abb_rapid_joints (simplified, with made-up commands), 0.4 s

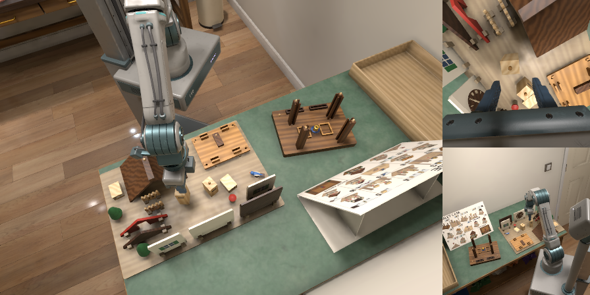R joints 48 29 -11 105 7 47 -84, 332 -415 145, 0 0 -100, -37 93 0, 54. Torso joints 556. Base. Camera 583 -628 841, -24 43 -87, 92 39 -6
MoveAbsJ [48.5,29.1,-10.7,104.7,7.3,46.9,-84.3], v10, fine, tool0;
g_MoveTo 54.0;
Set_torso [556.0];
Set_base [0.0,0.0,0.0];

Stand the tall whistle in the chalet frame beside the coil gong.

MoveAbsJ [50.9,32.3,-10.6,104.3,7.9,44.0,-86.6], v100, fine, tool0;
